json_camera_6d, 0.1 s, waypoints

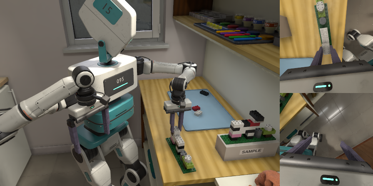R -178 178 794, 2 89 45, -64 36 -68, 128. L 189 189 1097, 2 89 45, -98 11 -18, 30. Base. Camera 775, -2 -89 -45
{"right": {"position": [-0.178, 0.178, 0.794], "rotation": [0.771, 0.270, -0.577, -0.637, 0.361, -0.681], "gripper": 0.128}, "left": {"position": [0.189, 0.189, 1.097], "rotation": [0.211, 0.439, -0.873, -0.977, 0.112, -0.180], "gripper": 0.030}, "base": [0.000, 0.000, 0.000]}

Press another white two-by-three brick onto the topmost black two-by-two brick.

{"right": {"position": [-0.175, 0.178, 0.793], "rotation": [0.771, 0.272, -0.576, -0.637, 0.360, -0.682], "gripper": 0.128}, "left": {"position": [0.187, 0.188, 1.096], "rotation": [0.211, 0.450, -0.868, -0.977, 0.107, -0.182], "gripper": 0.020}, "base": [0.000, 0.000, 0.000]}
